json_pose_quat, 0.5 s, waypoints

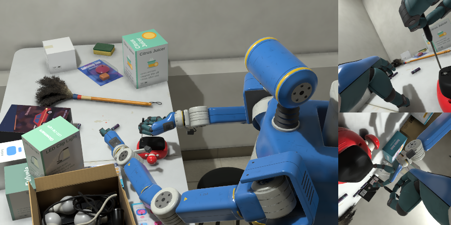R 528 -310 145, 86 -49 -16, 49 87 -2, 0, tips 19 36 107, 19 54 108, 7 44 66. L 635 -289 50, 21 -62 -76, -65 49 -58, 85, tips 15 3 124, 21 -97 125, 4 -97 125. Base. Camera 262 1217 1363, 8 -79 -60, -99 -11 0
{"right": {"position": [0.528, -0.310, 0.145], "rotation": [0.626, 0.188, 0.737, -0.172], "gripper": 0.000, "thumb": [0.019, 0.036, 0.107], "index": [0.019, 0.054, 0.108], "middle": [0.007, 0.044, 0.066]}, "left": {"position": [0.635, -0.289, 0.050], "rotation": [0.028, 0.369, -0.862, 0.347], "gripper": 0.085, "thumb": [0.015, 0.003, 0.124], "index": [0.021, -0.097, 0.125], "middle": [0.004, -0.097, 0.125]}, "base": [0.000, 0.000, 0.000]}

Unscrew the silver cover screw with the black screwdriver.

{"right": {"rotation": [0.622, 0.203, 0.733, -0.185], "thumb": [0.019, 0.039, 0.106], "index": [0.020, 0.050, 0.105]}}
